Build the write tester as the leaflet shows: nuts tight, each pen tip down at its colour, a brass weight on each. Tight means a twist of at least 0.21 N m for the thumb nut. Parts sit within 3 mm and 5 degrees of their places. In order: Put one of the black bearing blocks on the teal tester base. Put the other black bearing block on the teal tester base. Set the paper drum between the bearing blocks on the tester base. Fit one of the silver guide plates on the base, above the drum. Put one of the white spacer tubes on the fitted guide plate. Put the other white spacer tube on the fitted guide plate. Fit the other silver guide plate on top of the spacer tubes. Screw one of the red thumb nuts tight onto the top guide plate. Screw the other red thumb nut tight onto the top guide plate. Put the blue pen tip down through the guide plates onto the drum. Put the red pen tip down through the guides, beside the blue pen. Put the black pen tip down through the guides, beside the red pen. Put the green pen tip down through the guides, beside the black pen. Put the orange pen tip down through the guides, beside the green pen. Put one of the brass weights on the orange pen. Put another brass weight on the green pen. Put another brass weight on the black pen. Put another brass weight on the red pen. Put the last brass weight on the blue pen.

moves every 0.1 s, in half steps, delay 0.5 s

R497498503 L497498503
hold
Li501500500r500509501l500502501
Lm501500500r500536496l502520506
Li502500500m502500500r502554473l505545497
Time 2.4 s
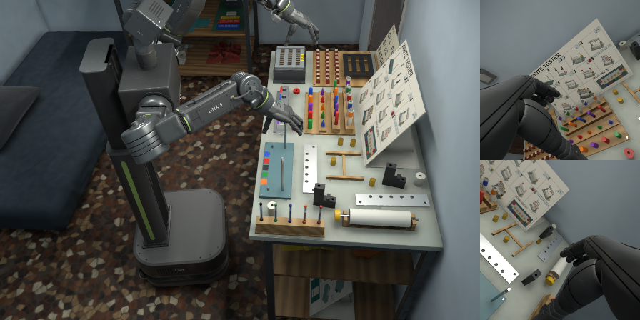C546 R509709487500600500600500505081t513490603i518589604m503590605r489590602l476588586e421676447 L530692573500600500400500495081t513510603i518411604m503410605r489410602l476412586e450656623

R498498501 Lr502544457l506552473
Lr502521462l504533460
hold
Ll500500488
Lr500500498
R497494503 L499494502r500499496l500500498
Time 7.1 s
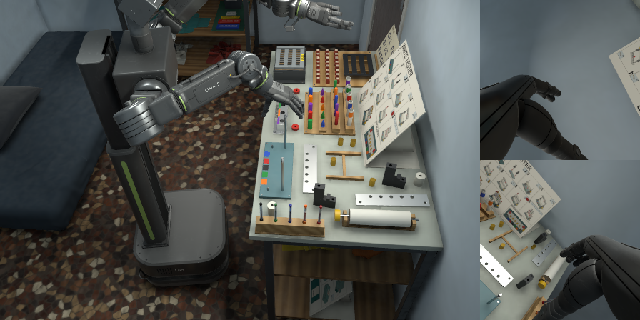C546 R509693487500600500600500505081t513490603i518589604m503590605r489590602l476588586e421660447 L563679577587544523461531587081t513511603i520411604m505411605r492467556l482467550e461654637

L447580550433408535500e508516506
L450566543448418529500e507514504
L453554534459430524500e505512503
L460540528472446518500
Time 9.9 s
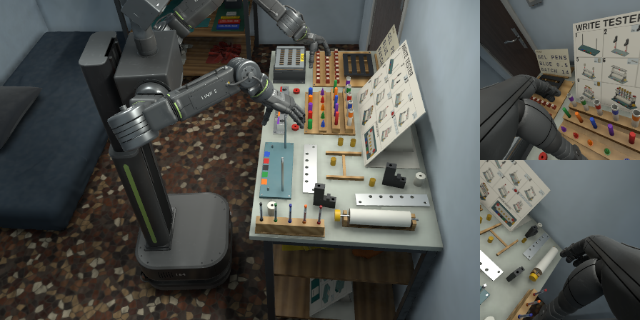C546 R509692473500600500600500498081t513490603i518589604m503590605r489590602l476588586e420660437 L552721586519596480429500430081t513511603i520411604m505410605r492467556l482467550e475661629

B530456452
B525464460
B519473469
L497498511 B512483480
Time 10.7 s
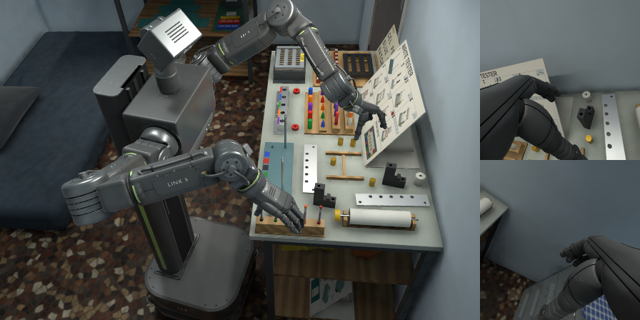C546 R500693394500600501595500467081t513490603i518589604m503590605r489590602l476588586e404660391 L576721489512596476411500455081t513511603i520411604m505410605r492467556l482467550e516660557

hold
hold
hold
hold
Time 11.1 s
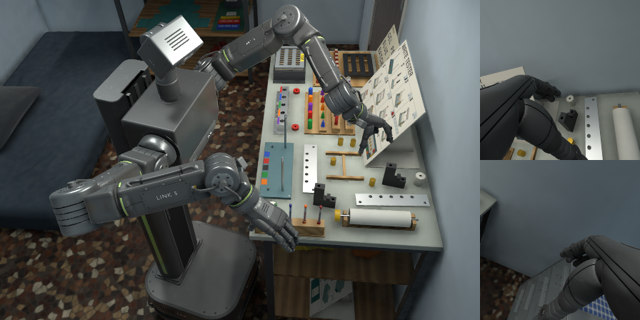C546 R497693388500600500593500464081t513490603i518589604m503590605r489590602l476588586e401660387 L576721479511596476409500458081t513511603i520411604m505410605r492467556l482467550e519660549

hold
hold
hold
hold
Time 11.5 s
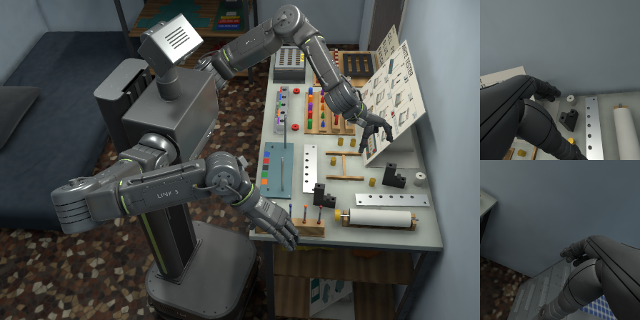C546 R498693387500600500593500464081t513490603i518589604m503590605r489590602l476588586e401660387 L576721479511596476409500458081t513511603i520411604m505410605r492467556l482467550e519661548

L515520517498492499500t500495501i500508501m500506500
L529542531495482497500t500489501i500514501m500511500
L543562544490470494500t500489501i500514501m500512500
L548568547487462491500t500487500i500511500m500512500
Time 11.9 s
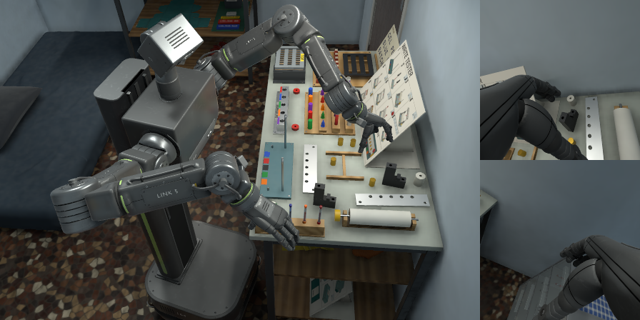C546 R498693388500600500593500464081t513490603i518589604m503590605r489590602l476588586e401660387 L576721479511596475409500458081t513511603i520411604m505410605r492467556l482467550e519661548

L545566543487456489500t500488500i500511500m500512500
L540560541487454489500t500488500i500505500m500512500e517534479
L535554536486452487500t500491500i500504500m500504500l500500499
L532552535488452487500t500499500m500501500
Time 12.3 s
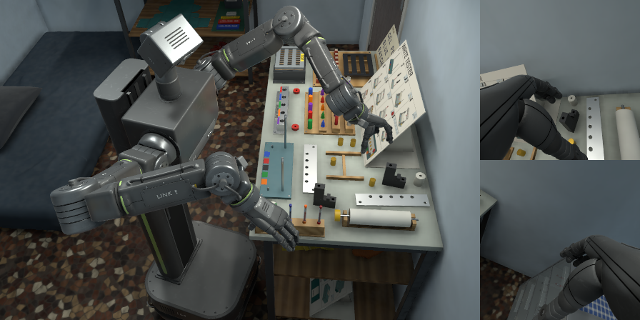C546 R497693387500600500593500464081t513490603i518589604m503590605r489590602l476588586e401660387 L578724481513596475411500455076t513506604i520419606m505416605r492467556l482467550e520662548

L532552533490452486500t500499500m500502500
L534556534490452486500t501488498i500507499m500509498r500499499l501500499
L539568537492452486500t500499500i500501500m500502500r500499500l501500500
L542578538492454486500t500501500
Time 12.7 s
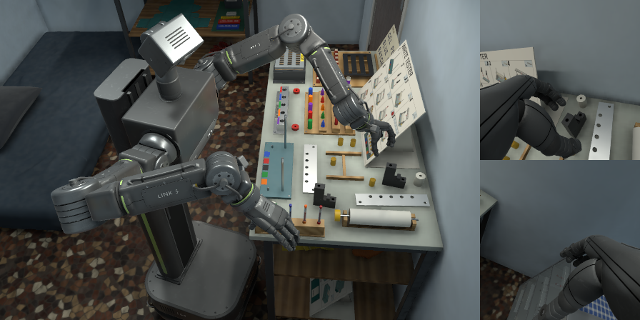C546 R498693388500600500593500464081t513490603i518589604m503590605r489590602l476588586e401660387 L587735488523593472423500436046t513491605i520433606m505431605r492467556l482467550e524668547

L534580534494464487500l500500501
L523570525497474490500
L513548515498486494500e508550485
Le504532499
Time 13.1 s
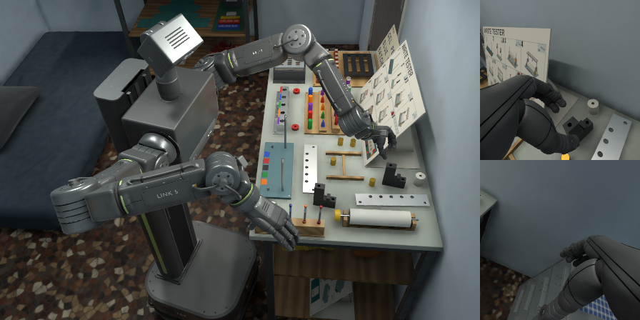C546 R498693388500600500593500464081t513490603i518589604m503590605r489590602l476588586e401660387 L593743493537589475444500417037t513485604i520435605m505436605r492467555l482467549e526674543

L499508504
hold
hold
hold
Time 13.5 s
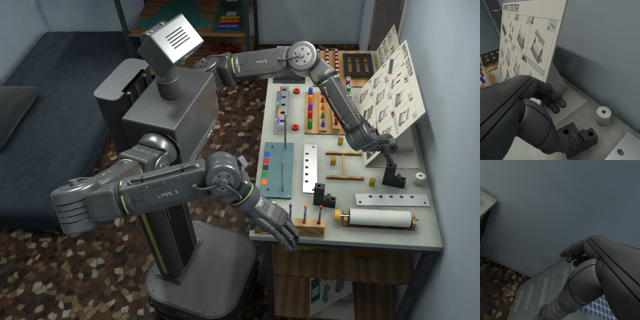C546 R498693388500600500593500464081t513490603i518589604m503590605r489590602l476588586e401660387 L600756498548586481463500407038t513486604i520435606m505435605r492466555l482467550e528685538

L501524504500498500500
L502546506
L502560506
L501558504t500497500i500503500m500503500e504554493
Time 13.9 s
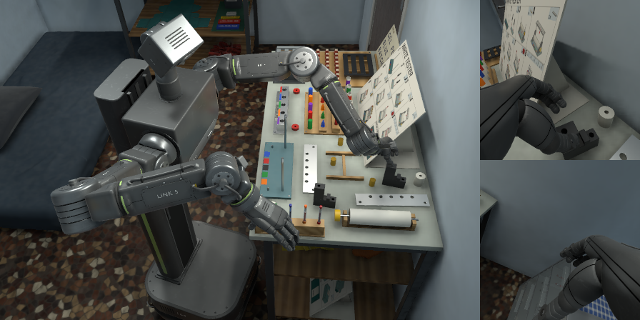C546 R498693388500600500593500464081t513490603i518589604m503590605r489590602l476588586e401660387 L600759499550585482466500406039t513486604i520435606m505435605r492466555l482467550e529689538

L499542502499500498500t500491500i500509500m500509500
Lt500488500i500513500m500512500
L499508502t500489500i500513500m500512500
Lt500491500i500507500m500506500
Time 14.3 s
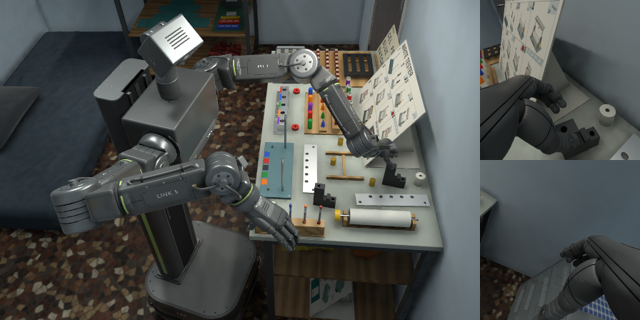C546 R498693388500600500593500464081t513490603i518589604m503590605r489590602l476588586e401660387 L600762499550585482467500406039t513486604i520435606m505435605r492466555l482467550e529691537

Lt500499499i500503499m500501499
Lt500492497i499504498m500503498r500500499l500500499
Lt501487495i499507497m500506497r500500497l500500498
Lt501485495i499508497m499507497l501500498
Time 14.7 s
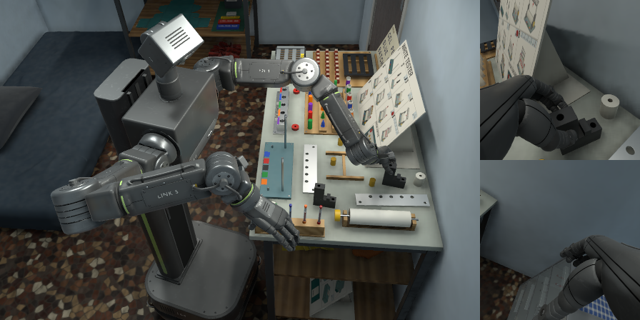C546 R498693388500600500593500464081t513490603i518589604m503590605r489590602l476588586e401660387 L601770499550585483467500406024t513479604i520443606m505443605r492466555l482467550e530698537

Lt501485495i499509497m499507497l501500498
Lt501485496r500500498l501499498
L497486503500502500500t502478493i498512496m500510496r500500498
L495464504500506500500t502476491i497513495m500511495r500500498l500500498
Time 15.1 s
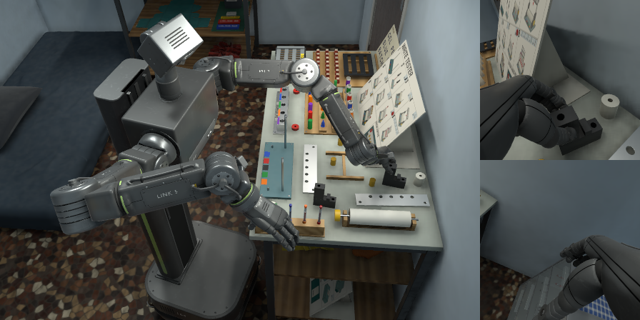C546 R498693388500600500593500464081t513490603i518589604m503590605r489590602l476588586e401660387 L601770499550585483467500406019t513478605i520446606m505446605r492466555l482467550e530698537

L482440503500516500500m500512495r500500498l500500498
L461422502500528500500i498514495m499512495r500500498
L438416503500544500500t503476491r500500498l500500498
L419416502498556501500r500499498l500499498
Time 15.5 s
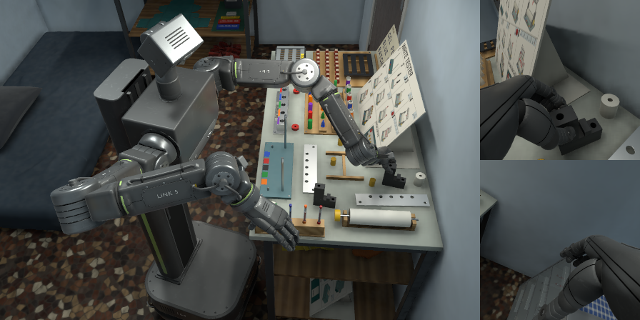C546 R498693388500600500593500464081t513490603i518589604m503590605r489590602l476588586e401660387 L601770499550585483467500406017t513477604i521447605m505447605r492466552l483467547e530698537

L411424500498564501500e480448622
L413432499498570501500e477474625
L418442498500572500500e474494622
L427448498500572500500t504475490r500499499l500499499e470506616
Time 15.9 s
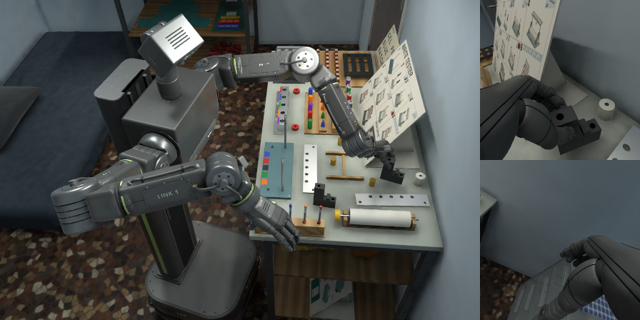C546 R498693387500600500593500464081t513490603i518589604m503590605r489590602l476588586e401660387 L597761499548585478457501410017t512476604i520447605m506447605r492466550l482467545e530692542

L432454500500572500500
L436458501500572500500
L440462500498572501500
L444464499498572501500e462516579
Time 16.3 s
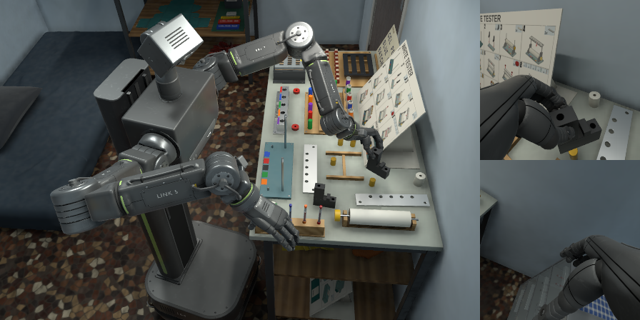C546 R498693388500600500593500464081t513490603i518589604m503590605r489590602l476588586e401660387 L584749499537585462428500430016t512476604i521448605m505447605r492465548l482466543e527682560

L446466499498572501500
L448468498500572500500
L448468498500572500500
L447468496500572500500e473508539
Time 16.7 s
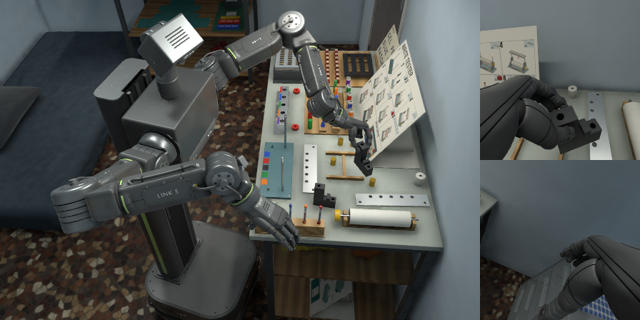C546 R498693388500600500593500464081t513490603i518589604m503590605r489590602l476588586e401660387 L572742498519585451407500464016t513476604i521448605m505447605r492464547l482465542e522682578

L447468496498572499500e478508531
L449468496498572499500
L449468496498572499500
L448468494498572501500
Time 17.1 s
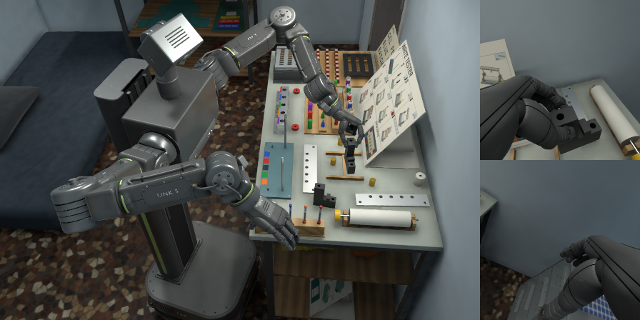C546 R498693388500600500593500464081t513490603i518589604m503590605r489590602l476588586e401660387 L563737497498585448400500503016t513476604i521448605m505447605r492464547l482465542e516684590

L444466493498572501500
L442466491496572501500
L436464493496572501500
L431464492496574501500
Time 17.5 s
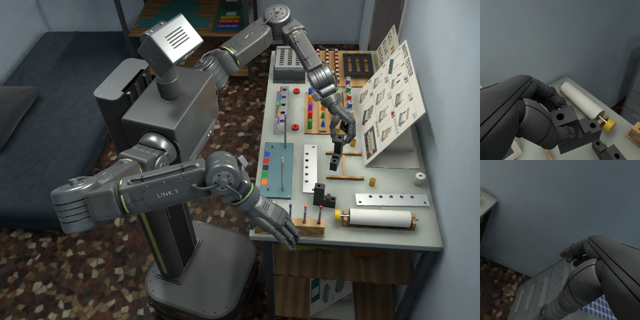C546 R498693388500600500593500464081t513490603i518589604m503590605r489590602l476588586e401660387 L553733497478585453409500542016t513476604i521448605m505447605r492464547l482465542e512684596

L425464492498574501500
L416462490498574501500t505475490i497514495e522496469
L406462489499572502500e522490467
L391462489501570502500e521486465
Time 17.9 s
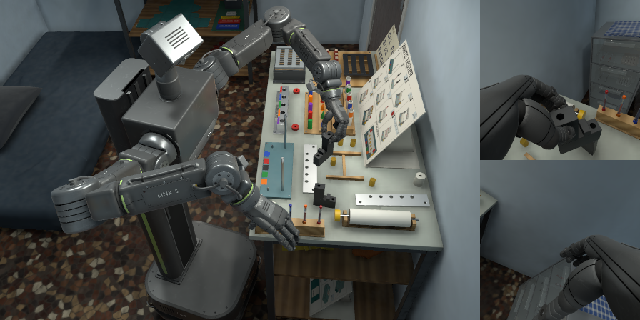C546 R498693388500600500593500464081t513490603i518589604m503590605r489590602l476588586e402660387 L544728496461585465432500574016t513476604i521448605m505447605r492464547l482465542e512686596

L387470488501564502500e519486466
L393486490501556502500
L415506493499542502500
L445528497499530502500
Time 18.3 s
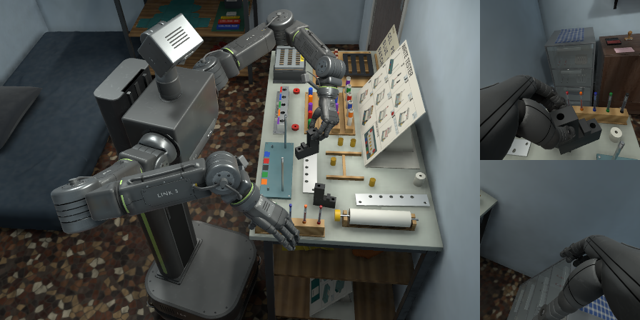C546 R498693388500600500593500464081t513490603i518589604m503590605r489590602l476588586e401660387 L532722495451585483467500594016t513476604i521447605m505447605r492464547l482465542e515688593

L470532498
L487524499500508500500
L494510502500504500500
hold
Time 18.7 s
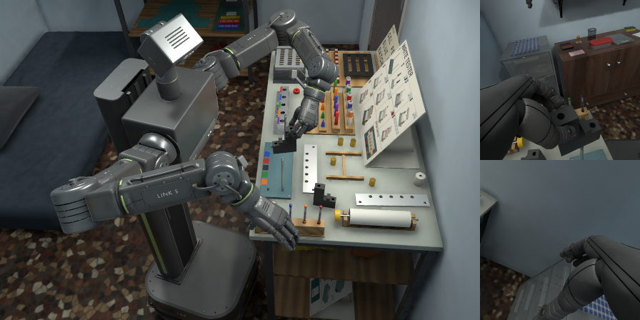C546 R498693388500600500593500464081t513490603i518589604m503590605r489590602l476588586e401660387 L514718494448585501501500600016t514476604i521447605m505447605r492464547l482465542e518686589

hold
hold
hold
L498504501499502502500
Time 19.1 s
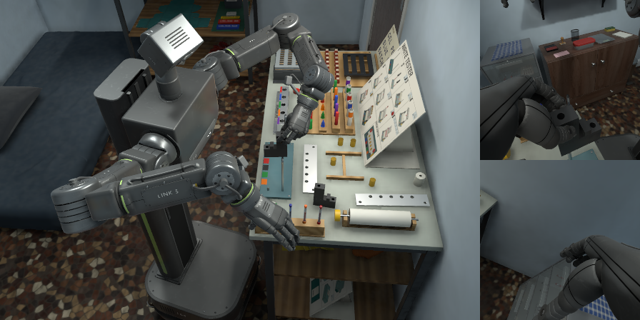C546 R498693388500600500593500464081t513490603i518589604m503590605r489590602l476588586e402660387 L509723494447585506511500599016t514476604i521447605m505447605r492464547l482465542e519688586

L498508501499504504500t502475490m500510496
L499512502
L499512502499502502500
L499512502
L498512501
L498512501
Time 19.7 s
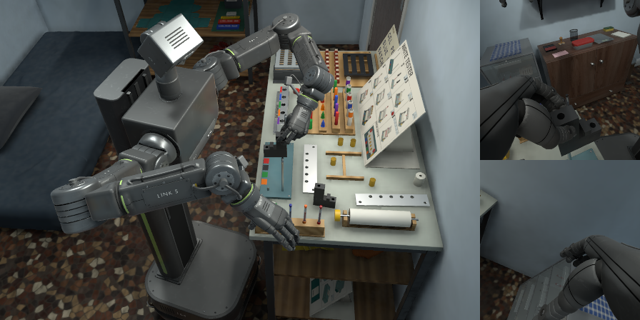C546 R498693388500600500593500464081t513490603i518589604m503590605r489590602l476588586e401660387 L509723494447585506512500599016t514476604i521447605m505447605r492464547l482465542e520688586

L498514501
L499514502
L499512502
L499512502
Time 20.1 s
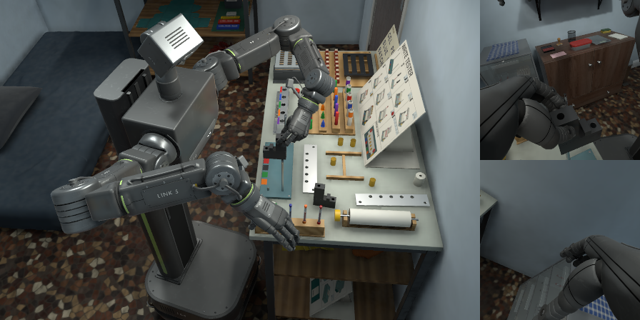C546 R498693388500600500593500464081t513490603i518589604m503590605r489590602l476588586e401660387 L509725494446584506513501599016t514476604i521447605m506447605r492464547l482465542e520689586

L498512501
L498512501
L498512501
L499512502
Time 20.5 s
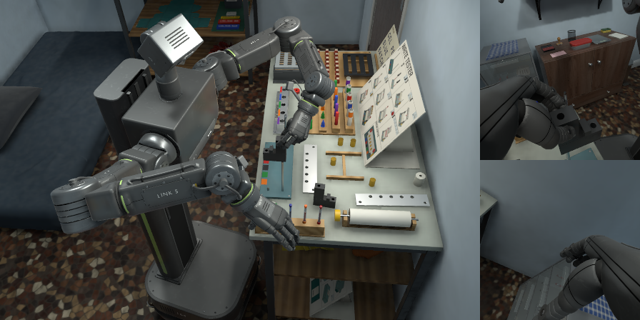C546 R498693388500600500593500464081t513490603i518589604m503590605r489590602l476588586e401660387 L509728494446584506513501599016t514476604i521447605m506447605r492464547l482465542e520691586

L499512502e501500498
L499510502e500498500
hold
hold
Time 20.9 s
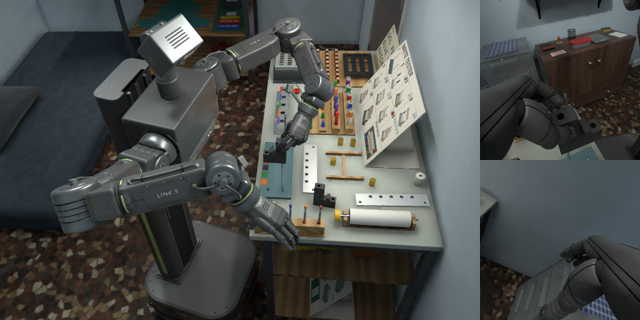C546 R498693388500600500593500464081t513490603i518589604m503590605r489590602l476588586e401660387 L509730494446584506513501599016t514476604i521447605m506447605r492464547l482465542e521692586

hold
hold
L498520501
L498542501
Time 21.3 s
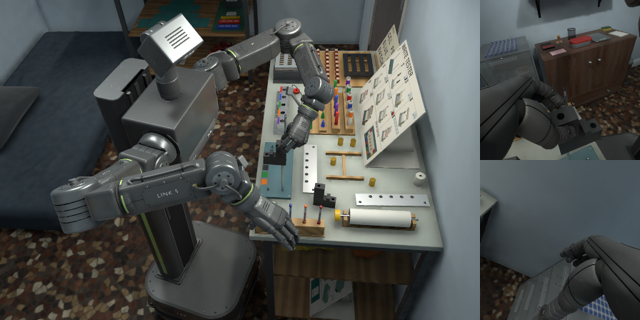C546 R498693388500600500593500464081t513490603i518589604m503590605r489590602l476588586e401660387 L509732494446584506513501599016t514476604i521447605m506447605r492464547l482465542e521692586

L498564501
L499574502
L499578502e506528492
L499580502
L498582501
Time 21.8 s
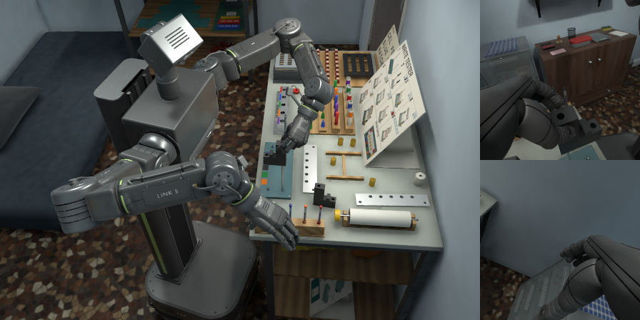C546 R498693388500600500593500464081t513490603i518589604m503590605r489590602l476588586e401660387 L509733494446584506513501599016t514476604i521447605m506447605r492464547l482465542e521692586

L498580501t504475490i496515495m498511495
L498572501
L499558502
L499538502
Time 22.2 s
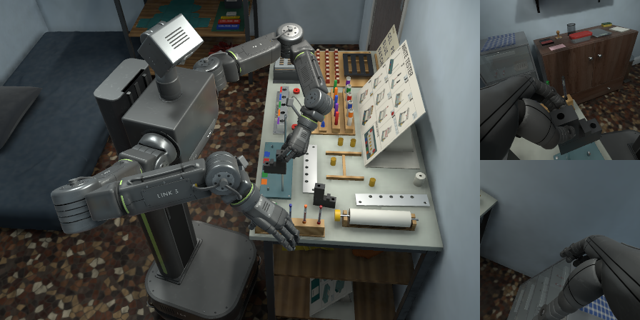C546 R498693388500600500593500464081t513490603i518589604m503590605r489590602l476588586e401660387 L509744494445584506513501599016t514476604i521447605m506447605r492464547l482465542e522697585

hold
hold
hold
hold
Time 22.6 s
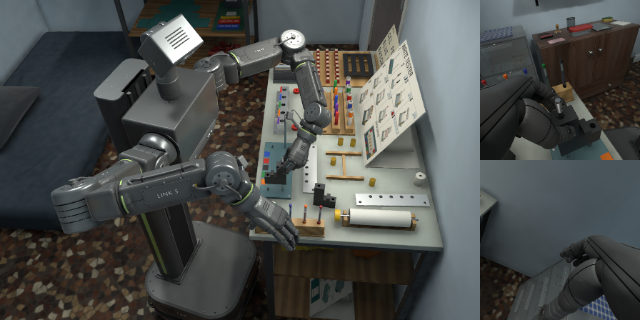C546 R498693388500600500593500464081t513490603i518589604m503590605r489590602l476588586e401660387 L509758493445583506513501599016t514476604i519447606m505447605r492464547l482465542e523702583

L499500502
L499502502500502500500
L499506502
L499508502
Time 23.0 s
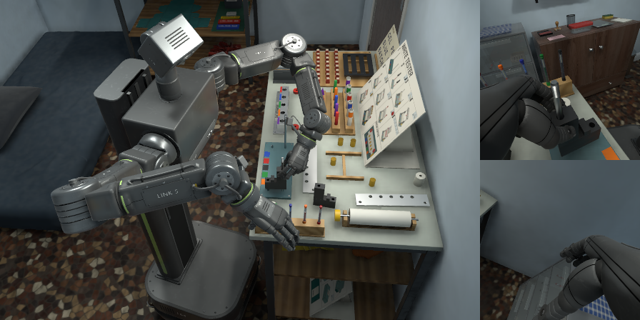C546 R498693388500600500593500464081t513490603i518589604m503590605r489590602l476588586e401660387 L509762494445584506513501599016t514476604i519447606m505447605r492464547l482465542e523705583

L499510502500502500500t502475490i499515494
L499510502
L499510502e504502491
L499510502e504500491
L499510502
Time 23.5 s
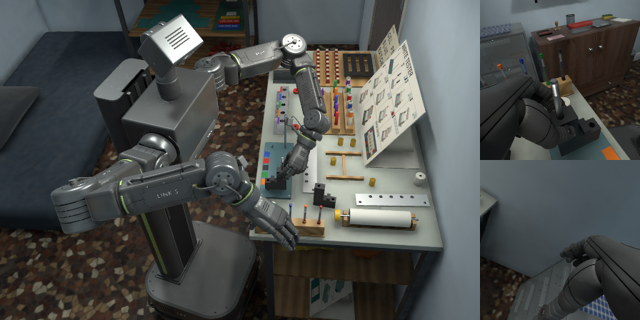C546 R498693388500600500593500464081t513490603i518589604m503590605r489590602l476588586e401660387 L509763494445584506514501599016t514476604i519447606m505447605r492464547l482465542e523705582

L499512502
L499510502
L499508502
hold
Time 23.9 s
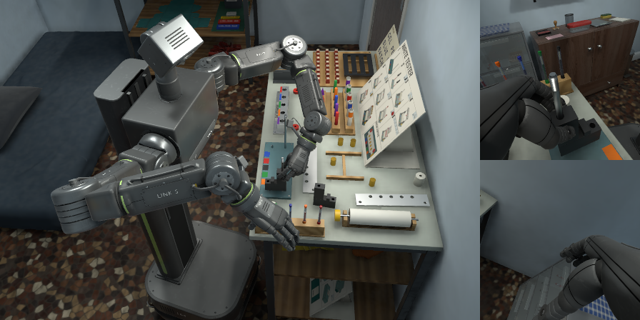C546 R498693388500600500593500464081t513490603i518589604m503590605r489590602l476588586e401660387 L509765494445584507515501599016t513476604i520447606m505447605r492464547l482465542e523706582

hold
hold
Lt501487496i499507498m500506498
L499498502t500501500i500501500m500501500
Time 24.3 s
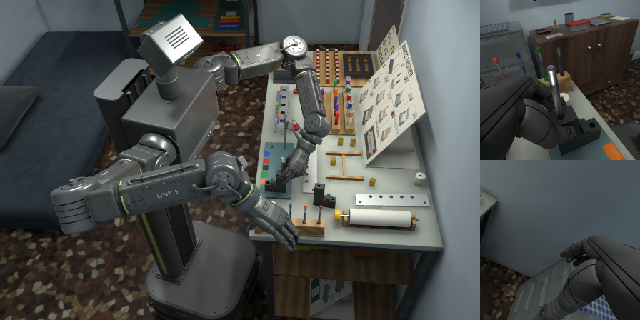C546 R498693388500600500593500464081t513490603i518589604m503590605r489590602l476588586e401660387 L509767494445583507515501599016t513476604i520447606m505447605r492464547l482465542e523706581

L499496502i500499500m500499500
Lt500501500i500499500m500498500
L499496502t500501500i500498500m500498500
L499492502t500502500i500498500m500498500
L499474502t500508500i500491499m500492500r500500502l500501503
L504454499t500502500i500497500m500498500r500500503
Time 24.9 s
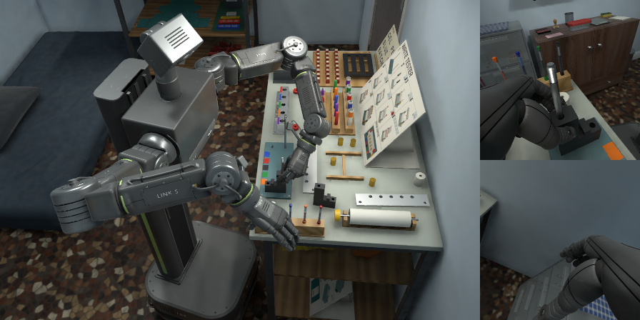C546 R498693388500600500593500464081t513490603i518589604m503590605r489590602l476588586e401660387 L509767494445584507515501599019t513478604i520446606m505446605r492464547l482465542e523707581

L524442489499502498500t500505500i500494500m500494500r500501503l501503503
L550442478498506494500t500504500i500496500m500496500r500503503l501501503
L583452462498512486500r500502503l500500503e526476443
L607464453498516480500r500501503l500500503e530478423
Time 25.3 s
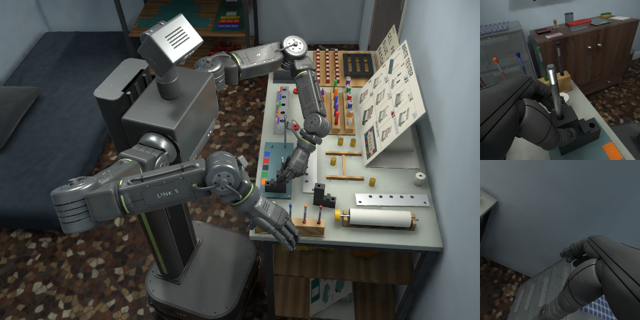C546 R498693388500600500593500464081t513490603i518589604m503590605r489590602l476588586e401660387 L509766494445584507515501599023t513479604i520443606m505443605r492464547l482465542e523706581

L620478448498516478500l500500503e532484408
L617494449498516480500r500500502
L591514460498512484500
L558528476r500500501
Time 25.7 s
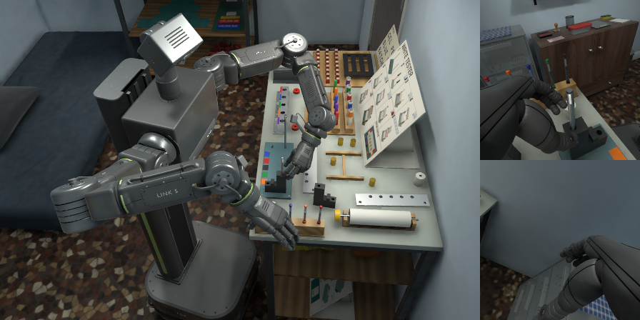C546 R498693388500600500593500464081t513490603i518589604m503590605r489590602l476588586e401660387 L514758492447585508517501599036t513485604i520436606m505437606r492466551l482467547e524704581

L530526489r500500501
hold
hold
L499502502499500498500
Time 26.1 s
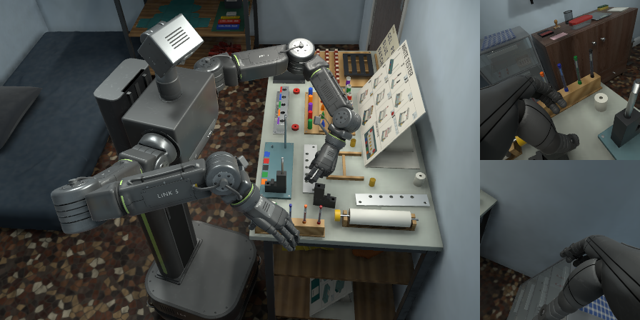C546 R498693388500600500593500464081t513490603i518589604m503590605r489590602l476588586e401660387 L533755483457590511526500597039t513487604i520435605m505435606r492467554l482467550e528701567

hold
hold
L500524500
L499548498
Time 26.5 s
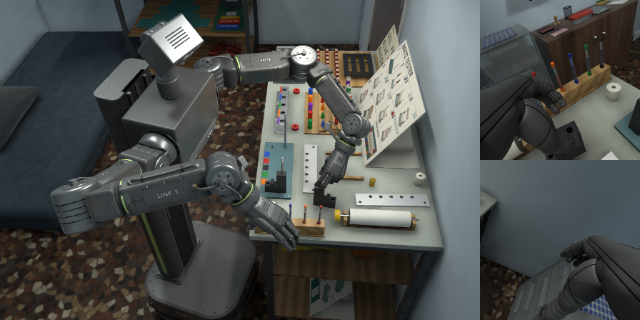C546 R498693388500600500593500464081t513490603i518589604m503590605r489590602l476588586e401660387 L539759481460591512528500596039t513487604i520435605m505435606r492467555l482467550e530704561

L499562498
L498560501t500497500i500503500m500503500
L498542501t500492500i500509500m500509500e499518490
L498524501t500488500i500512500m500513500
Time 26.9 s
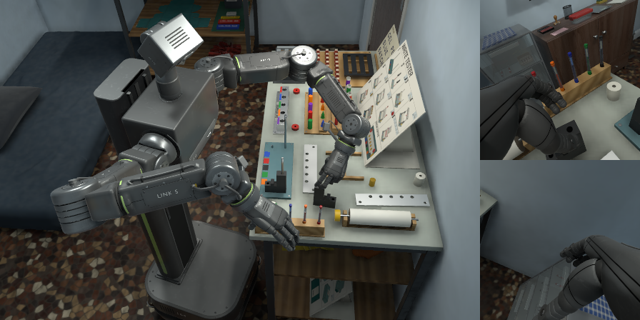C546 R498693388500600500593500464081t513490603i518589604m503590605r489590602l476588586e401660387 L539759481461591511528500596039t513487604i520435605m505435606r492467555l482467550e530704561

Lt500489500i500513500m500513500
L499502502t500490500i500506500m500506500
Lt500500499i499502500m500502499
Lt500493497i499503498m500504497r500499499l500500499
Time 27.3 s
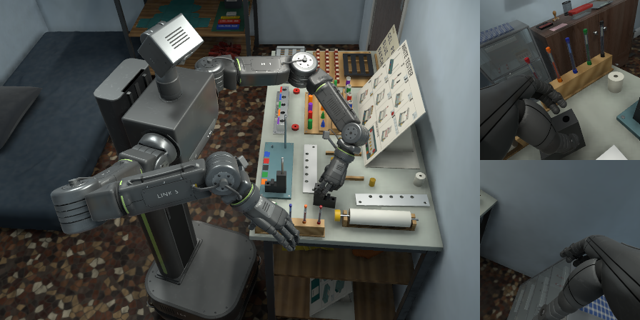C546 R498693388500600500593500464081t513490603i518589604m503590605r489590602l476588586e401660387 L539768480461591512528500596036t513485604i520436606m505437606r492467555l482467550e530709559

Lt501488496i499506497m500507496r500500498l500500498
Lt501484495i499507497m500508496r500500497
Lm499507497l501500498
Lr500500498l501499498
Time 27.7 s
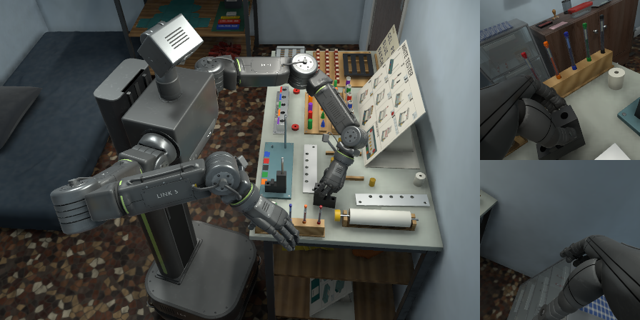C546 R498693388500600500593500464081t513490603i518589604m503590605r489590602l476588586e401660387 L539770480461591511528500596019t513478605i521447606m505447607r492467555l482467550e530709558

L499490502499498498500t502478493i498510497m499510496r500500498
L499474502499494498500t502476491i498511496m500512495r500500498l500500498
L501458504500484500500t502475491i498512496r500500498l500500498
L502452506498472501500r500500498
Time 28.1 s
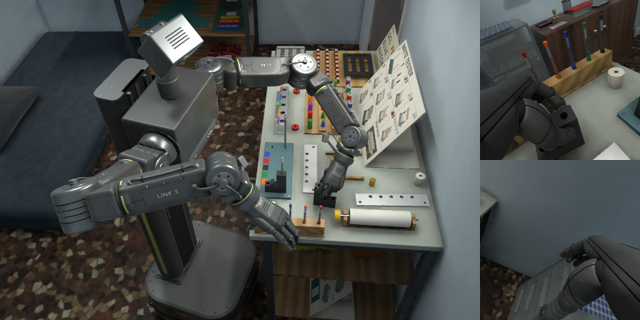C546 R498693388500600500593500464081t513490603i518589604m503590605r489590602l476588586e401660387 L539771480461591511528500596017t513477604i520447605m506448605r492467553l482467548e530709558

L505452509498460501500m499513494r500499498l500500498
Re506498500 L507458509500454500500t503476491e489466551
L507464510500450500500e491464548
L507470509500450500500i499512496r499499499l500499499e486464547
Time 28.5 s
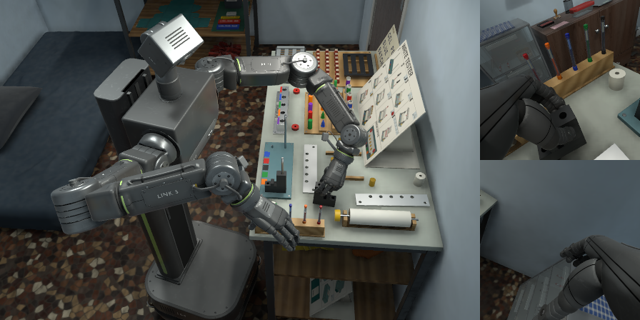C546 R498693388500600500593500464081t513490603i518589604m503590605r489590602l476588586e401660387 L539768480461592511526500597017t513476604i519447605m506447605r492467551l482466546e530709559

L507472509498448501500e486468546
L507474510498448501500e485466542
L507476510498448501500e485460535
L505476509498450501500r500499499e485454529
